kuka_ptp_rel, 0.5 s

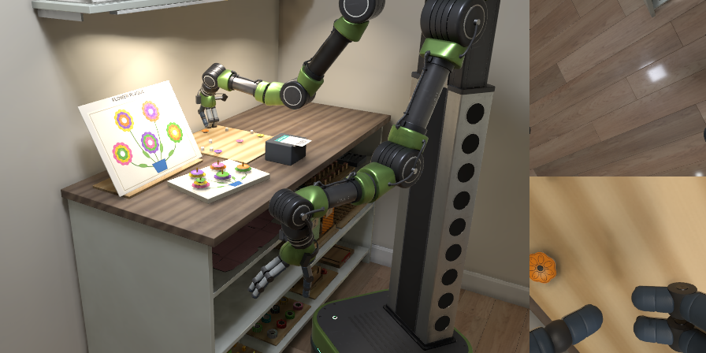R joints 48 28 72 -23 -64 -145, 462 -711 856, 0 -3 -100, -18 98 -3, 19, tips 0 -19 129, 12 18 130, -12 17 130. L joints 16 18 73 2 -114 -15, 565 326 765, 32 -11 -94, -95 -7 -31, 126, tips 0 75 145, 12 -74 147, -12 -74 147. Torso joints 628. Base. Camera 1011 1373 1538, -33 -86 -39, -94 35 1

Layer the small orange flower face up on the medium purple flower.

R: PTP_REL {A1 3.70, A2 9.23, A3 -18.76, A4 -2.82, A5 7.66, A6 5.75}
R: GRIP(29.0)
L: PTP_REL {A1 0.14, A2 0.00, A3 -0.04, A4 0.02, A5 0.03, A6 -0.15}
